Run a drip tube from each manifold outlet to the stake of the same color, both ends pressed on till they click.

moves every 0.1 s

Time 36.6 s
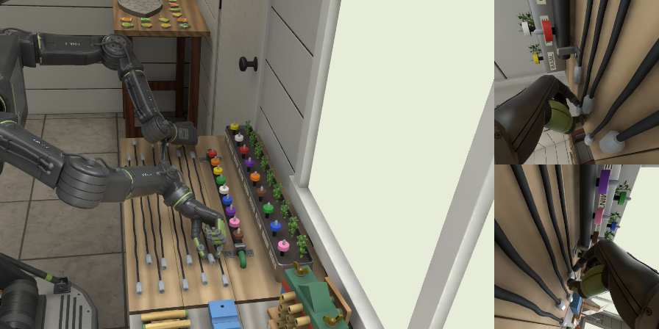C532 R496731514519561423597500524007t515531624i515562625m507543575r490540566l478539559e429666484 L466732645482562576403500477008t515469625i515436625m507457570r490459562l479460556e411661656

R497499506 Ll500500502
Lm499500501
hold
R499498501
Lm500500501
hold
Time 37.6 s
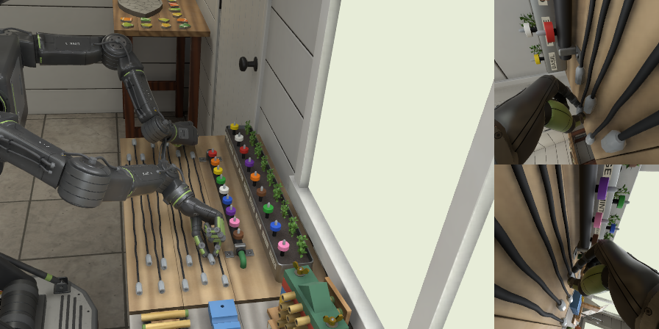C532 R496731516519561423597500524002t515535625i516559626m507543575r490540566l478539559e429666485 L466731645482562576403500477002t515465624i516440625m506456571r490459562l479460557e411661656

R499500500t501506498i501494498m500500498r500500499l501500499 Lm500500497r500500497l500500498
Rt501510496i501490496m500500497r500500497l501500497 Lt501494498i501506498m500500497l500500498
Rt502511496i502489496m500500497 Lt501493498m500500497r500500497l500500498
Rt501508498i501493498m500500497r500500497 Li501507498m500500497l500499498
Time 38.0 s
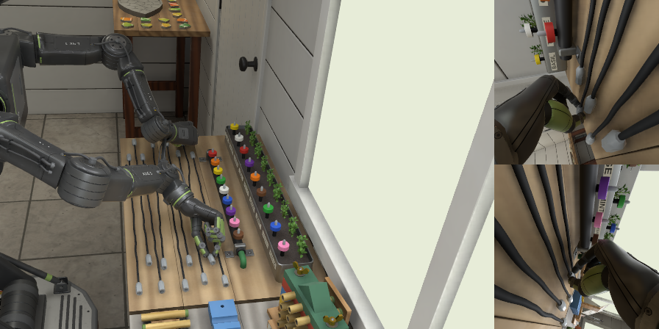C532 R496731515519561423597499523000t515536624i516557625m507544572r490540563l479539557e429666485 L466731645482562576403500477002t515465624i516440625m506456567r490459559l479460554e411661655

Rt501507498m500500497r500500497l500500498 Lm500500497r499499497l500499498
R498495502m500500497 L500495500
R498483504t502506498r500501498l500501499 L500482498m500499498l500499498
R498468508504502499500r500501500 L501467496498498497500
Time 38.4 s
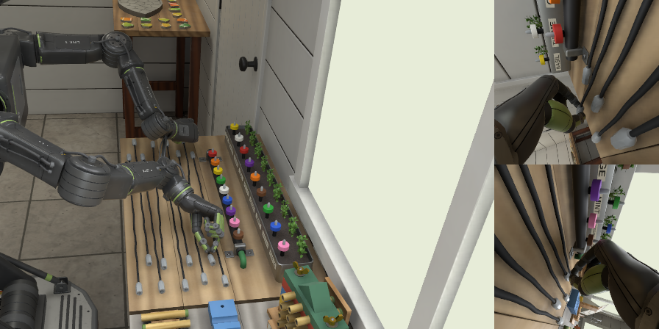C532 R496727517519562424597499523000t515540623i517553624m507544569r490541560l479540555e429665485 L466726644482562576403500477002t515465624i516440625m506456564r490458557l478458551e411659656

R497454516512507496500t501503499i501497499e500481497 L502454495492493490500r500498499
R496448524519511493500t499495502i499504502m500500503r500500503l500499502 L503448495486489485500e493474514
R497461521516509494500t499499502i499500502m499500506r500499505l500499505 L503462498487490487500e494482511
R498484510508504498500t500501501i500499501 L501484500494495494500e498493503
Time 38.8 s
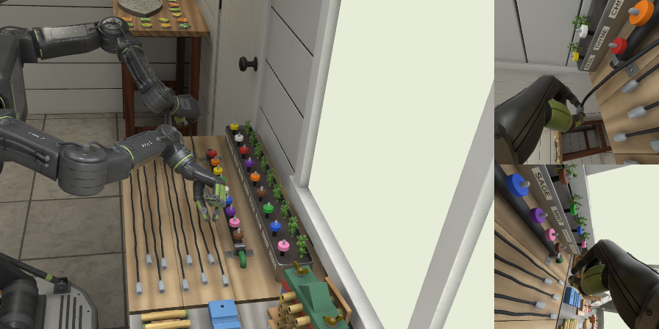C532 R495710525516576437599488510000t515538624i516555626m506543573r490540564l479539558e429658484 L468710641485577562408511463002t515465624i516440625m506455564r490457556l478458551e409650661

Rt500504500i501495499m500500503 Lm500500499
Rt500502500i501495499
Rt501508497i502490496m500500498r500500499l500500499
Rt502515494i503483493m500500497r500500497l501500497
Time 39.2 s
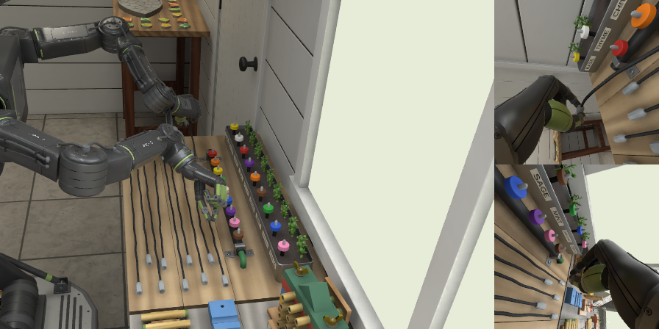C532 R495711525515576437599488510000t515540624i517551625m506544573r490540565l478539559e429658484 L468710641484577562408511463002t515465624i516440625m506455563r490457556l478458551e409649661

Rt501513495i502486495r500500498l501500498
R499504496497498501500t501508497i501492497
R500511491494495502500t501497499i500504500m500500501r500500501l500500501 L499499501
R501516486492493502500t501490500i499513500m500500503r500500502l500500502
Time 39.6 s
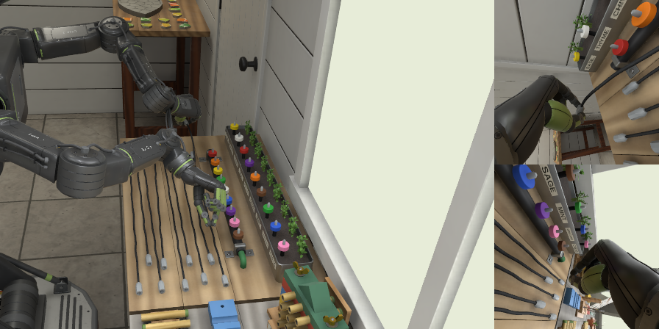C532 R495714522517573434598491515000t515539623i517552625m506543572r491540564l479539558e429659483 L468710641484577562408511463002t515465624i516440625m506455563r490457556l478458551e409649661

R501519484490491503500t500490500i499513500
R501520483489491503500
R501521484490491503500
R500522488493493502500
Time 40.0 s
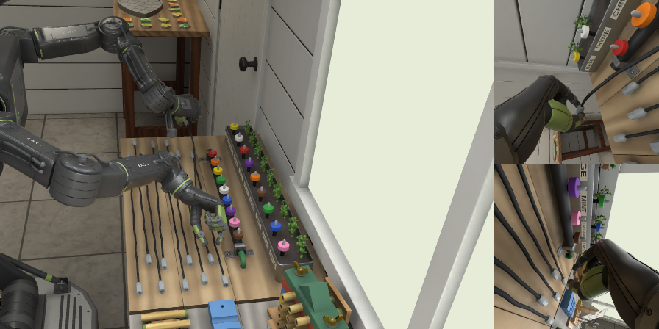C532 R497723514523564426596499529009t515530624i516563625m506544574r491540565l479539560e427662480 L468710641484577562408511463002t515465624i516440625m506455563r490457556l478458551e409649661

R500524493495496501500e500507501
R499519497t500500501
R498512499
R497507500t500501500
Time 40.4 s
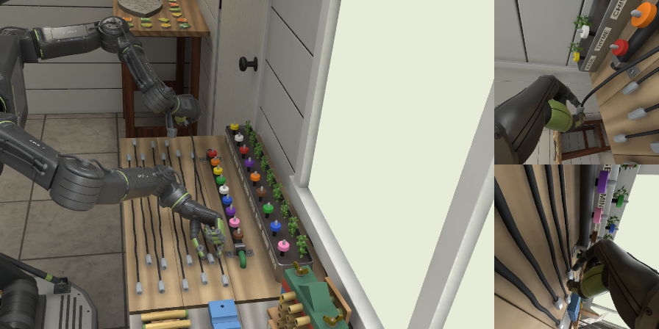C532 R496731513524561425595500531009t515530625i516563625m506544574r491540565l479539560e427665480 L468710641484577562408511463002t515465624i516440625m506455563r490457556l478458551e409649661

R498504500t500501500
R499503501
R499503501
hold
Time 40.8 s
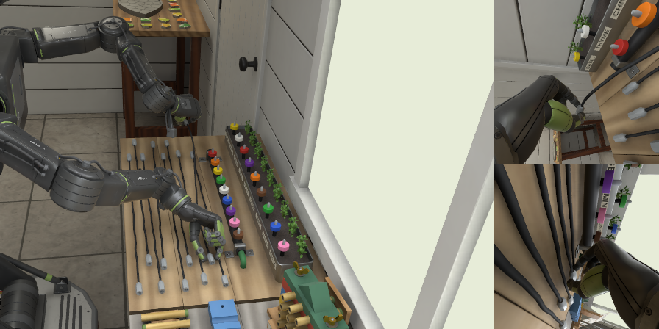C532 R496732513524561425595500531008t515531624i515563625m506544574r491540565l479539560e427666481 L468710641484577562408511463002t515465624i516440625m506455563r490457556l478458551e409649661

Ri499500501
hold
Ri500499500
Rt500505500i501494500
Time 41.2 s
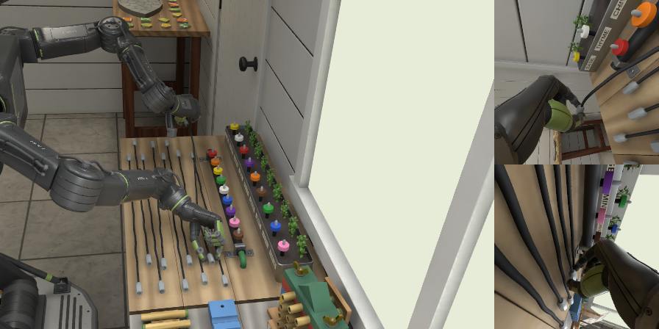C532 R497732513524561425595500531008t515531624i515563626m506544574r491540565l479539560e427666481 L468710641484577562408511463002t515465624i516440625m506455563r490457556l478458551e409649661

R498500500
R498499500t500505500i501494500
Rt500501500
Rt501509498i502489497m500500499l500500499
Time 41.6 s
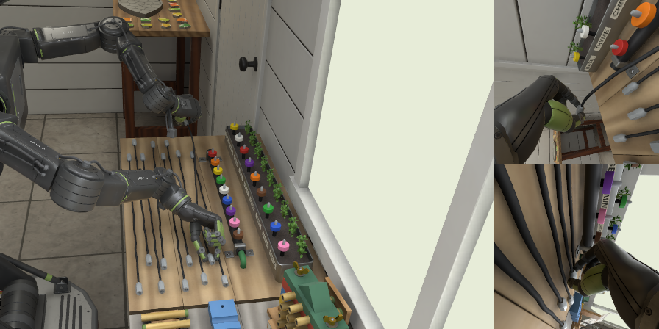C532 R496732513524562425595500531003t515534625i516559627m506544574r491540565l479539560e427666481 L468710641484577562408511463002t515465624i516440625m506455563r490457556l478458551e409650661

Rt502516495i503482494m500500497r500500497l500500497
Rt502521492i503478491
Rm500500497r500500497
Rm500500497r500500497l501501498
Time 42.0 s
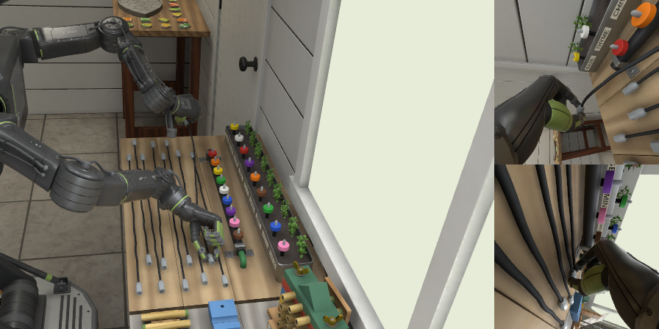C532 R496732513524562425595500531001t515535624i516558626m506544571r491540562l479539557e427666481 L468710641484577562408511463002t515465624i516440625m506455563r490457556l478458551e409649661

R499497501m500500497l501501498 L499497500
R498486503m500500497r500500497l501501498 L499488499
R498471506502501499500m500500497r499500497l500500498 L500476498499499499500
R498457515509505497500e501483499 L501468496494495493500
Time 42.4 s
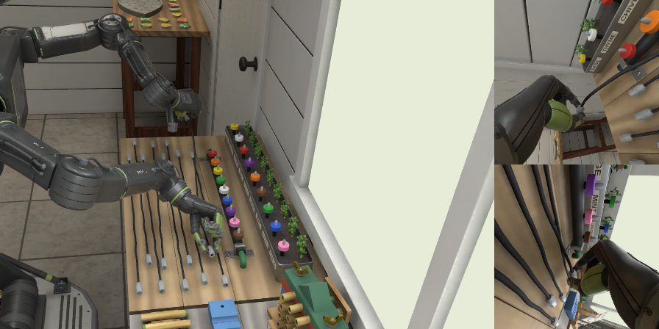C532 R496727514524562426595499530001t515535624i516558626m506544568r491540559l479540554e426664480 L468705640484577562408511463002t515465624i516440625m506455563r490457556l478458551e409647661

R497449524517510495500m500500497r500501498l500500498e502481501 L502466496488491487500
R497448530523513493500e503484504 L502473497485489484500
R497452531526515492500m500500497l500501498 L503480498484488483500
R497456530527516492500r499501499 L503486498484487483500
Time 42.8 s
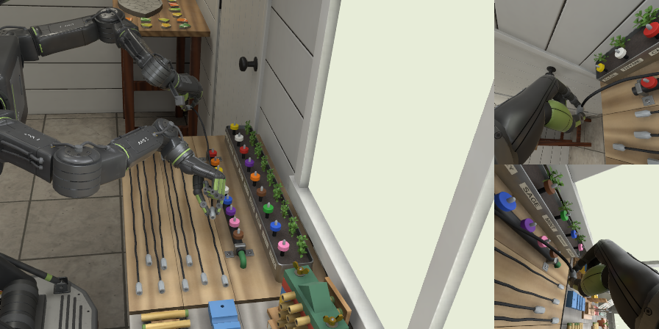C532 R495704528519583448598481506001t514535624i516558626m507544564r491541557l479541552e427657481 L471693637496592539420521443002t515465624i516440625m506455563r490457556l478458551e406644665

R498458530527516492500 L503487497484487483500
R501463532527516492500t503519493m500501499r499501499 L501488496483487482500e494502511
R505470534527516492500 L500489496483488482500
R514482538527516492500 L499490495484488483500
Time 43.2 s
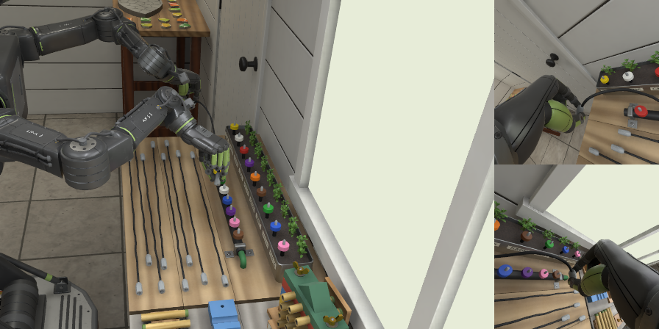C532 R497690543521596481593474473002t515535624i516558626m507545563r490542556l478541551e430655486 L472689635516598516439522424002t515465624i516440625m506455563r490457556l478458551e404645670

R522494541526516492500r500502499 L499492494484487483500t500494498
R527501543526516491500e513510535 L498492493483487482500e499506503
R527503544527516491500 L498492493483487482500e497509506
R526503544527516491500 L498494492483488482500e498512505
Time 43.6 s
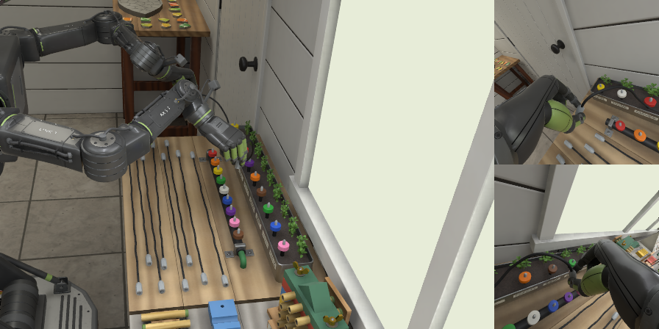C532 R510691563532594513579481442002t515535624i516558626m507545563r490543556l478541551e436659500 L473686631539592496460513409002t515465624i516440625m506455563r490457556l478458551e402649673

R526505543526516491500 L498497492484488483500
R525512536525514491500 L502505495485489484500
R523521527522512492500 L507516498487490486500
R518523515516509494500 L508520500491493491500
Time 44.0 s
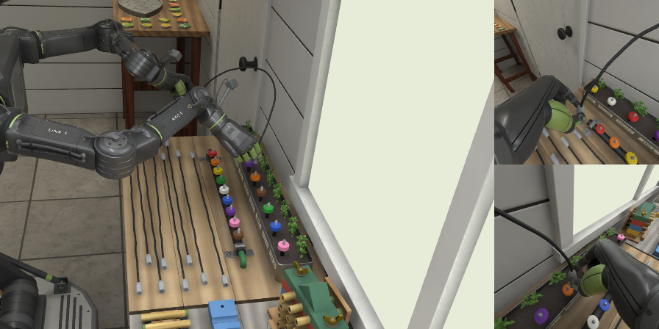C532 R522698578547581536564497423002t515535624i516558626m507545563r490543556l478541551e439667515 L476690628559580485476499403002t515465624i516440625m506455563r490457556l478458551e402656675

R511519506510506496500 L506517500495496495500
R504511500 L503509501498498497500
L500502500
R499499499500500499500
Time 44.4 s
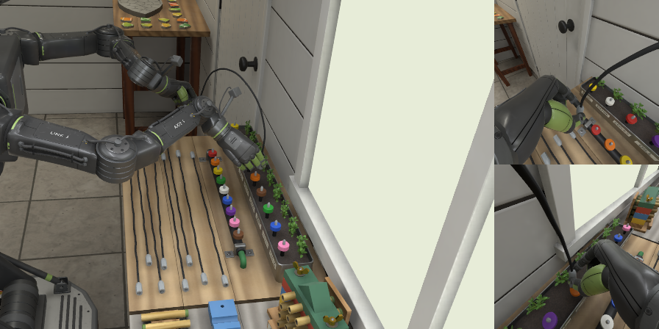C532 R524702578550577539561500421002t515535624i516558626m507545563r490543556l478541551e438671517 L477693628562577484479497402002t515465624i516440625m506455563r490457556l478458551e402660675

hold
hold
hold
hold
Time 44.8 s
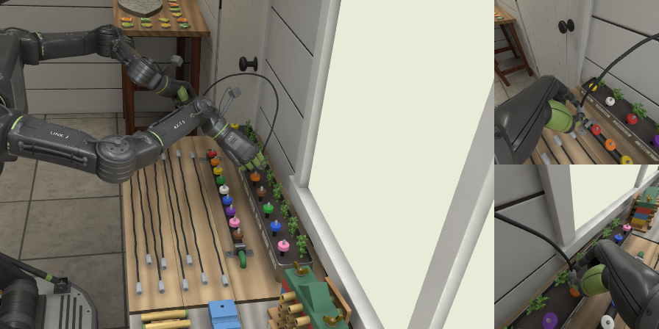C532 R524702578550577539561500421002t515535624i516558626m507545563r490543556l478541551e438671517 L477693629562577484479497402002t515465624i516440625m506455563r490457556l478458551e402660675

hold
hold
hold
hold
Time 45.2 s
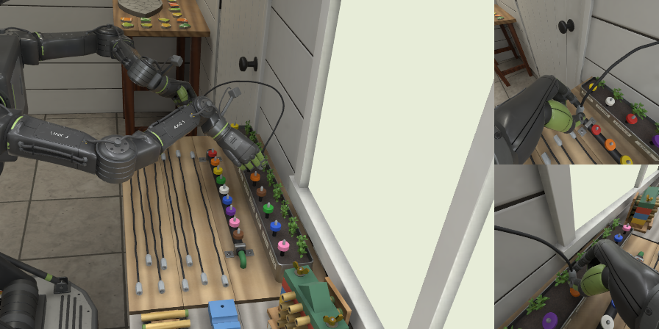C532 R524702578550577539561500421002t515535624i516558626m507545563r490543556l478541551e438671517 L477693629562577484479497402002t515465624i516440625m506455563r490457556l478458551e402660675

hold
hold
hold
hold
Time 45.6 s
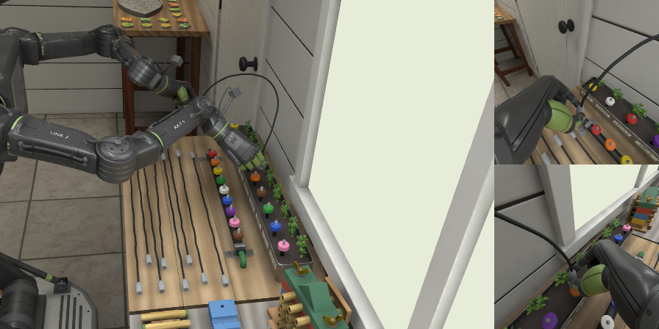C532 R524702578550577539561500421002t515535624i516558626m507545563r490543556l478541551e438671517 L477693628562577484479497402002t515465624i516440625m506455563r490457556l478458551e402660675

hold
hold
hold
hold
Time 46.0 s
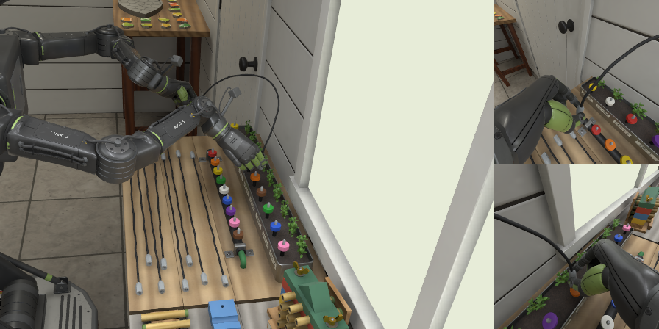C532 R524702578550577539561500421002t515535624i516558626m507545563r490543556l478541551e438671517 L477693628562577484479497402002t515465624i516440625m506455563r490457556l478458551e402660675

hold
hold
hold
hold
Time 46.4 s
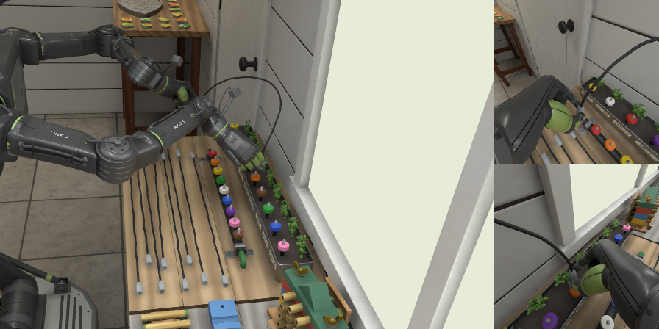C532 R524702578550577539561500421002t515535624i516558626m507545563r490543556l478541551e438671517 L477693628562577484479497402002t515465624i516440625m506455563r490457556l478458551e402660675

R493501502
R489504503
R492503502
hold
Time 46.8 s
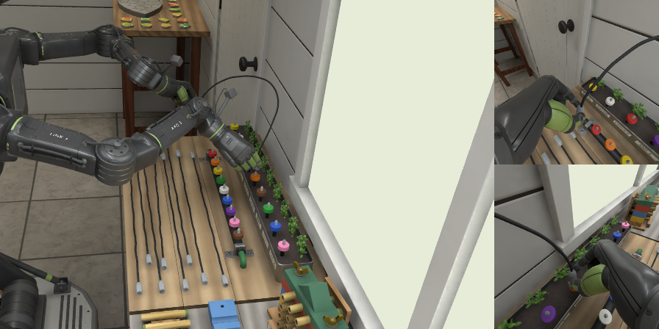C532 R521703579550577539561500421002t515535624i516558626m507545563r490543556l478541551e438672517 L477693629562577484479497402002t515465624i516440625m506455563r490457556l478458551e402660675

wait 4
R498499499
hold
hold
hold
R499500500499500500500t504519493
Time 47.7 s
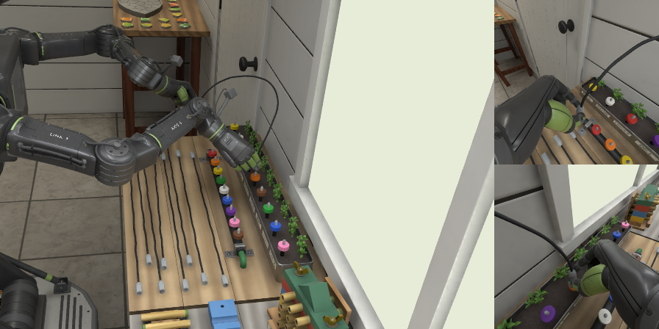C532 R521704579550577539561500421002t515535624i516558626m507545563r490543556l478541551e438672516 L477693628562577484479497402002t515465624i516440625m506455563r490457556l478458551e402660675

R500501501
R499502501
R499504500500500499500
R499504499
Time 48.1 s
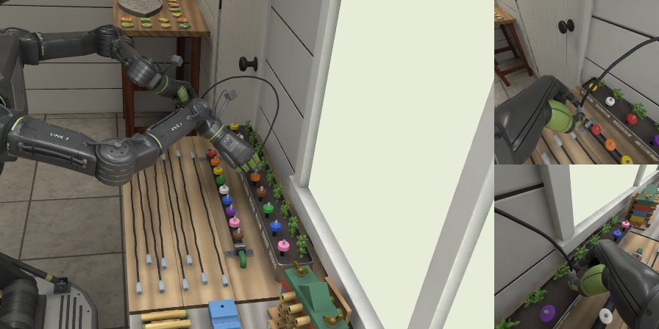C532 R521705580551577538561499421002t516535624i516558626m507545563r490543556l478541551e438673517 L477693629562577484479497402002t515465624i516440625m506455563r490457556l478458551e402660675

R499504499
R499503500e500499501
R499504500
hold
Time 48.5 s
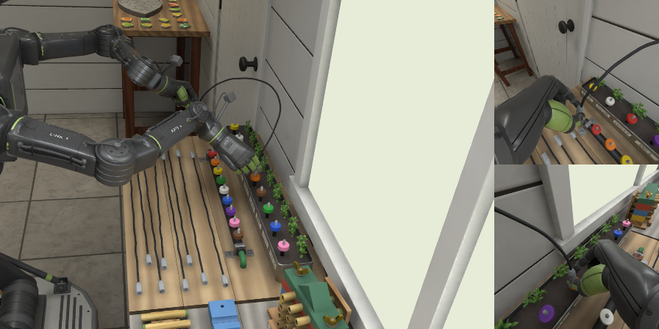C532 R522706579551577538561498421001t517535624i516558626m507545563r490543556l478541551e438673517 L477693628562577484479497402002t515465624i516440625m506455563r490457556l478458551e402660675

Rt500519493
hold
Lt502494499
hold
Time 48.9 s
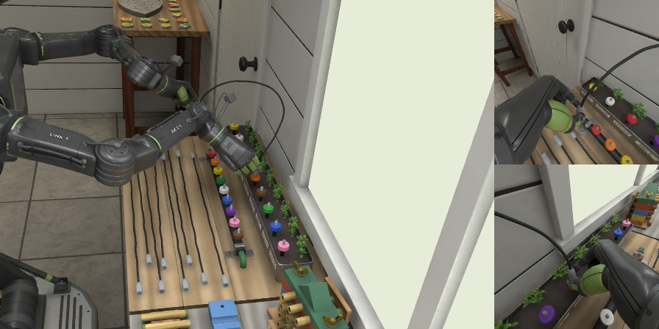C532 R522706579551577538561499421001t518535624i516558626m507545563r490543556l478541551e438673517 L477693629562577484479497402003t515465624i516440625m506455563r490457556l478458551e402660675

hold
R498499500
R498495500t498519493
R498493500
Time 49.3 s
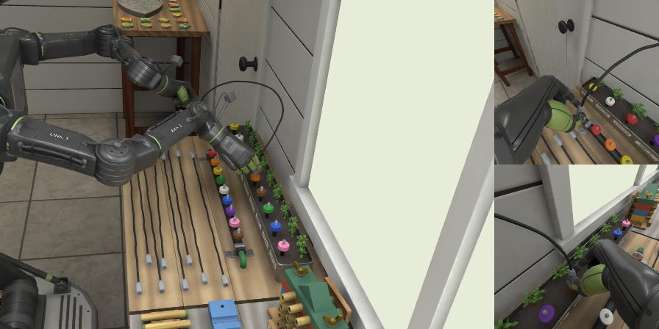C532 R522706579551577538561499421001t517535624i516558626m507545563r490543556l478541551e438673517 L477693629562577484479497402003t516465624i516440625m506455563r490457556l478458551e402660675

R498493500 Lt500493498i501507498
R499495500
R499497500
hold
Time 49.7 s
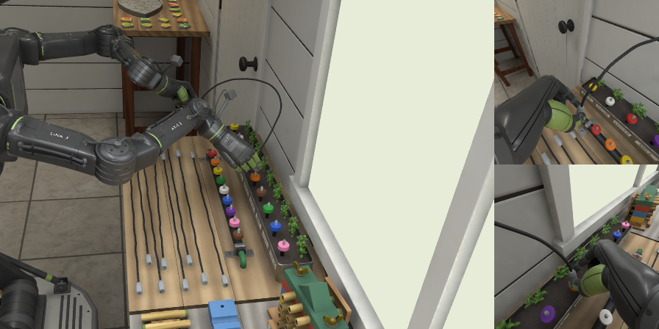C532 R521704579551577538561499421001t514535624i516558626m507545563r490543556l478541551e438672517 L477693628562577484479497402002t516465624i516440625m506455563r490457556l478458551e402660675

hold
R497499499502500499500
R496499499505500498500
R497501498505500498500t504519493i504479491
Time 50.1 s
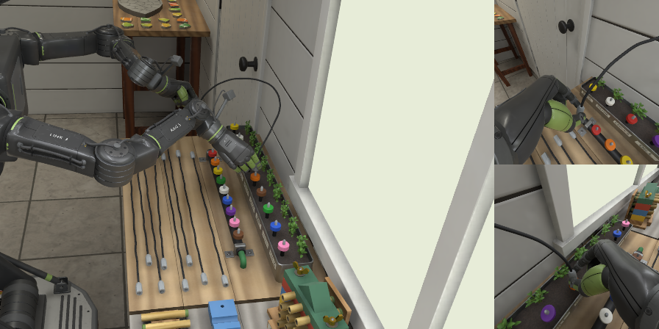C532 R521704579552575540561501421001t514535624i516558626m507545563r490543556l478541551e438673515 L477693629562577484479497402002t516465624i516440625m506455563r490457556l478458551e402660675

R498502499503500499500
R499503500
R499504500
R498504500
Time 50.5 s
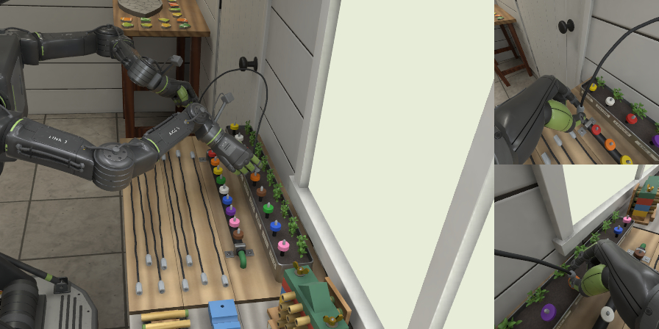C532 R521706579553574542561502421000t512536624i524556626m507545563r490543556l478541551e437675514 L477693629562577484479497402002t516465624i516440625m506455563r490457556l478458551e402660675

R498504500t508518494i496480491
R499504500500500500500
Rt510518494
Ri503480492
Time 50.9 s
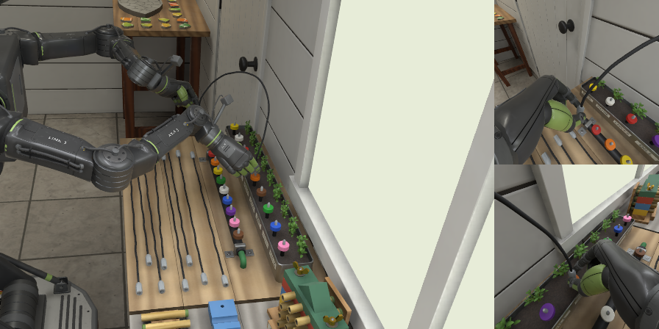C532 R521707579553573542561502421002t517534625i516557626m507545563r490543556l478541551e437675514 L477693628562577484479497402002t516465624i516440625m506455563r490457556l478458551e402660675

Rt503520493
hold
R499499500
R499500500i500479491
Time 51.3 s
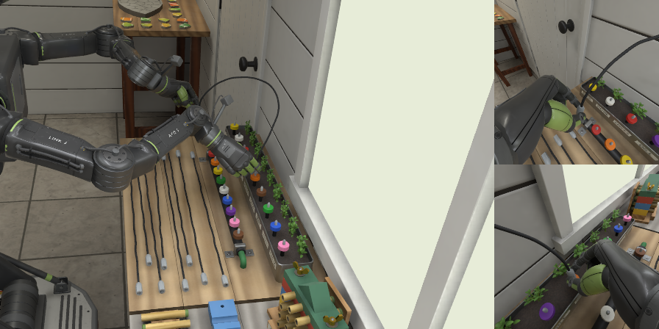C532 R521707579553574543561502421002t518535625i520558626m507545563r490543556l478541551e437675514 L477693628562577484479497402002t516465624i516440625m506455563r490457556l478458551e402660675

R499501500
hold
Lt499493498
hold
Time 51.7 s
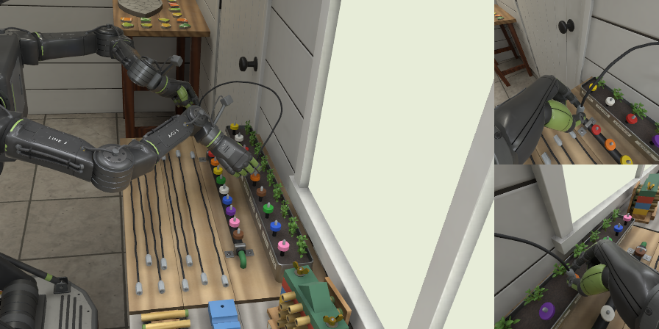C532 R520708579553574543561502421002t518535625i521557626m507545563r490543556l478541551e437676514 L477693629562577484479497402002t515465624i516440625m506455563r490457556l478458551e402660675

hold
hold
hold
hold
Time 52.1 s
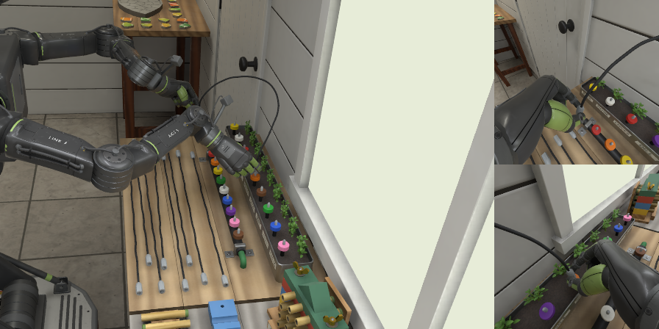C532 R520708579553573543561502421002t518535625i521557626m507545563r490543556l478541551e437676514 L477693629562577484479497402002t514465624i516440625m506455563r490457556l478458551e402660675

R500500499496500505500t505529487i501470484
R501499500492500510500t506535482i503464478
R501498500491500511500t506536482
R500499501491500511500t503536482i507465480
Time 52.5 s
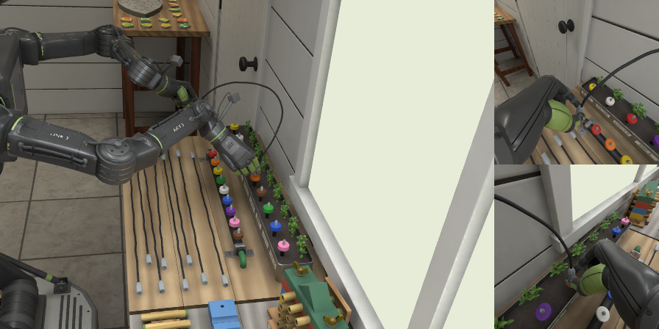C532 R521708579544582536561502421000t523536624i516557626m507545563r490543556l478541551e438672519 L477693628562577484479497402002t514465624i516440625m506455563r490457556l478458551e402660675

R498501502494500507500t499535483
R497504502
R497508501t495533484e500501502
R497512501
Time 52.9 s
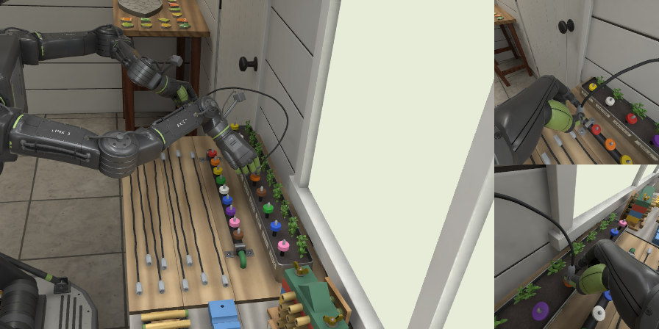C532 R521709578539586531561501420000t527538624i516557626m507545563r490543556l478541551e438671522 L477693628562577484478497402002t514465624i516440625m506455563r490457556l478458551e402661675

R497513501t492531484
R497515502
R497516502t488530485i508464479
R498516501t492530484i508464480
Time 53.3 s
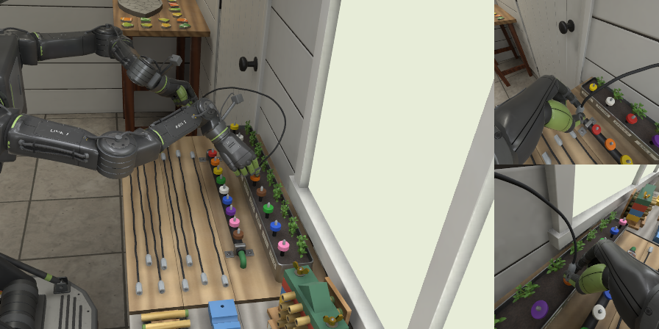C532 R520710579541586532561501420000t529541622i516557626m507545563r490543556l478541551e438671522 L477693628562577484479497402002t514465624i516440625m506455563r490457556l478458551e402661675

hold
R499515501 Lt502493498
hold
hold
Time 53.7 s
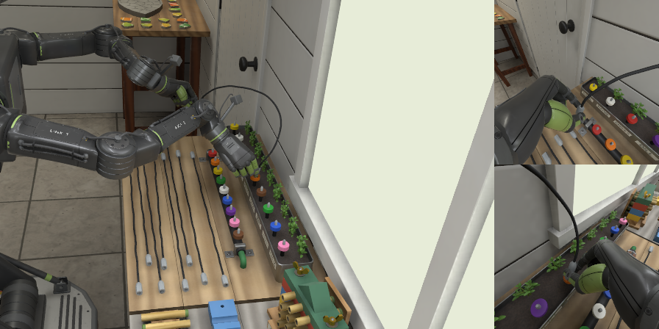C532 R520710579541586532561501421000t532543621i516557626m507545563r490543556l478541551e438672522 L477693629562577484479497402002t515465624i516440625m506455563r490457556l478458551e402661675

hold
R498505500t496517493i505475489
R497498499t498504499i501494498
R497497498t500498500i500501500
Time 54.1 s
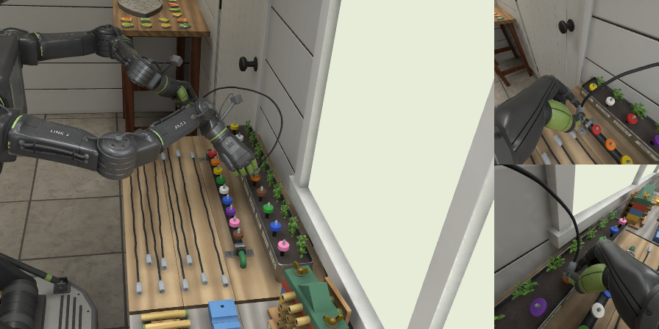C532 R519710579539586531561501421000t533543621i516558626m507545563r490543556l478541551e438672521 L477693629562577484479497402002t515465624i516440625m506455563r490457556l478458551e402661675

R496497498t499496500i500504500
Rt496493501i499507500m500500501r500499501l500500501
Rt488484503i499510499m500498504r500498504l500500503
Rt484484503i499508499m500497505r500499503l500499503
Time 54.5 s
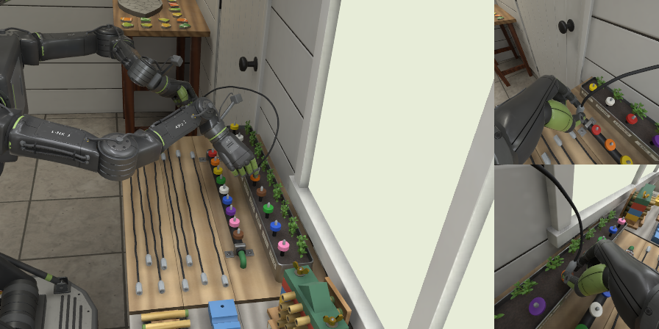C532 R519710578539587531561501421005t529535622i515565626m507544564r490542557l478541552e438671520 L477693629562577484479497402002t515465624i516440625m506455563r490457556l478458551e402661675

R499498500t488491502i500503499m500500505r500498506l501498505
Rt493497501m500500504r500500504l500499503
Ri500499500r500500504l500500503
Rt498500500m500500502r500500502l500500502
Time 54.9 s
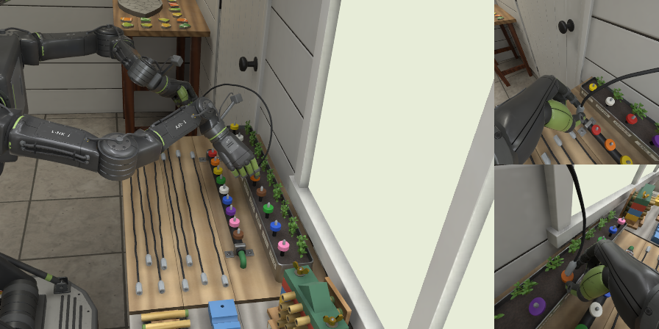C532 R519710578539587531561502421016t516525624i515569625m507543570r490541563l478540557e438671520 L477693629562577484479497402002t515465624i516440625m506455563r490457556l478458551e402661675

Rm500500502r500500502
R500493500499500502500m500500502r500500502
R501486500497500504500m500500502r500500502l501500501
R500486500m499500502r500499501
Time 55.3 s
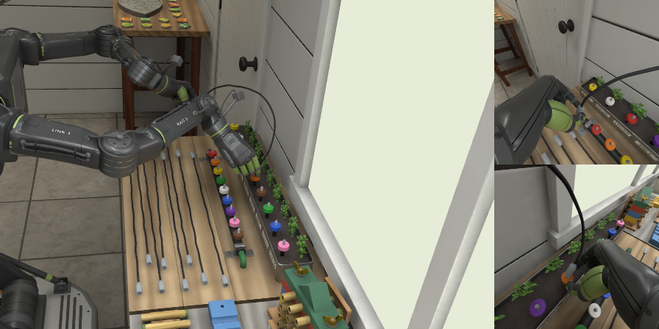C532 R519707578536588529561502421015t515526624i515569625m507543572r490541565l478540558e439669522 L477693628562577484479497402002t515465624i516440625m506455563r490457556l478458551e402661675

R499493500499500501500r500499501
Rm500501502l500499501
hold
R499499499
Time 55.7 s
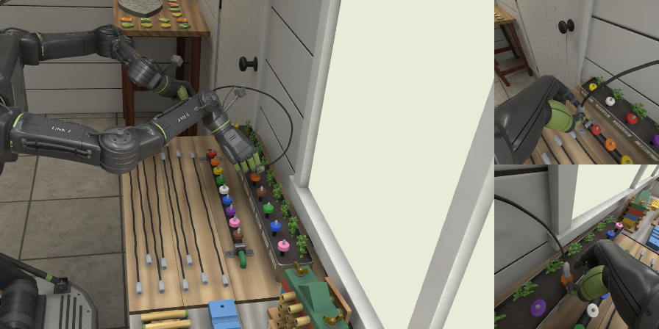C532 R519706578535589529561502421016t515525624i515569625m506543574r490540566l479539560e439668523 L477693629562577484479497402002t515465624i516440625m506455563r490457556l478458551e402661675

hold
hold
hold
hold
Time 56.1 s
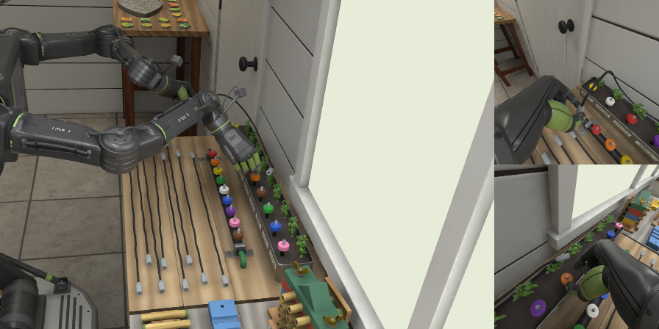C532 R519706578535589529561502421016t515525624i515568625m507544574r490540566l478539560e439668523 L477693629562577484479497402002t516465624i516440625m506455563r490457556l478458551e402661675

hold
hold
hold
hold
